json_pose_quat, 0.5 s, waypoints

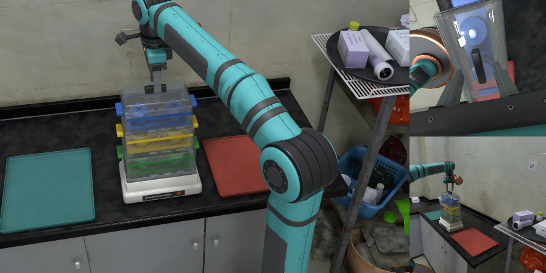R 452 393 1114, 0 0 -100, 92 39 0, 48. Base. Camera -653 77 1893, 75 12 -65, 18 -98 2
{"arm": {"position": [0.452, 0.393, 1.114], "rotation": [0.002, -0.551, -0.834, 0.001], "gripper": 0.048}, "base": [0.000, 0.000, 0.000]}

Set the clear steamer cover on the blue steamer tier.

{"arm": {"position": [0.387, 0.329, 1.163], "rotation": [0.001, -0.552, -0.834, 0.001], "gripper": 0.110}}
